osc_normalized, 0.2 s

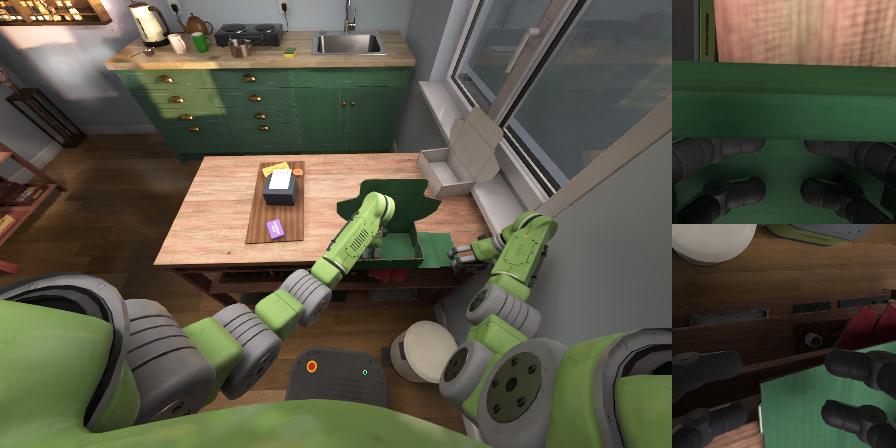R 474 -392 790, -4 41 -91, -11 91 41, 48, tips 19 -32 131, 18 32 130, -18 32 131, -18 -32 131. L 508 -74 780, 1 0 -100, 99 12 1, 22, tips 18 19 131, 18 -19 131, -18 -19 131, -18 19 131. Base. Camera 100 6 1522, 57 5 -82, 9 -100 0

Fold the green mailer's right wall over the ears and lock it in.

[-0.009, 0.081, -0.062, 0.000, 0.000, 0.000, 0.23, 0.000, 0.000, 0.000, 0.000, 0.000, 0.000, 0.000, 0.000, 0.000, 0.000, 0.000, 0.000, 0.000, 0.000, 0.000, 0.000, 0.000, 0.000, 0.55, 0.000, 0.000, 0.000, 0.000, 0.000, 0.000, 0.000, 0.000, 0.000, 0.000, 0.000, 0.000, 0.000, 0.000, 0.000]
